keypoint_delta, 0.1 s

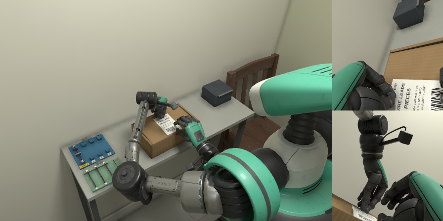R 66 793 828, -54 41 74, -20 -91 36, 14, tips 15 32 124, 21 61 126, 4 61 125, -13 61 121, -27 64 109. L -4 812 914, 3 100 8, -33 9 -94, 0, tips 15 -45 123, 21 -53 125, 5 -49 125, -13 -51 122, -27 -53 109. Base. Camera 1731, 1 65 76, 100 -2 0

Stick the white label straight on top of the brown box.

R521488524496517485487498493t500492500i500507500m500508500r500508500l500507500 L504491495499501498499501498t502486494i499510496m500503498r500499500l500501500 B500500500
